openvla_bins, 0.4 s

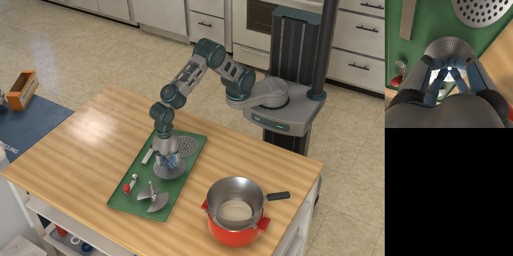R -95 142 1796, 6 74 67, 78 38 -50, 6, tips 0 -11 156, 13 0 157, 0 14 157, -12 0 157. Base. Camera 1359, -6 -74 -67

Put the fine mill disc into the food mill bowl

158 114 66 128 128 128 0 128 128 128 128 128 128 128 128 128 128 128 128 128 128 128
